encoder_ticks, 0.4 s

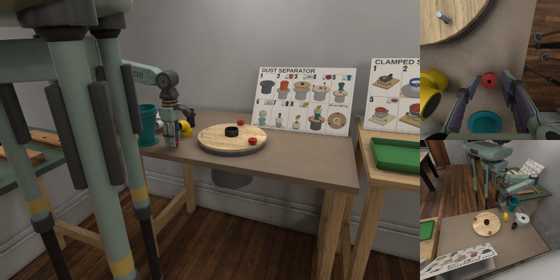R joints -20 103 93 138 83 79 3, 442 -243 34, 0 0 -100, -87 49 0, 48. Torso joints 609. Base. Camera -527 -283 437, 91 -10 -40, -13 -99 -5
1816,3223,3104,3613,2990,2942,2087,48,609,0,0,2048

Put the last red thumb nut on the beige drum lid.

1820,3214,3127,3614,3014,2933,2088,48,609,0,0,2048
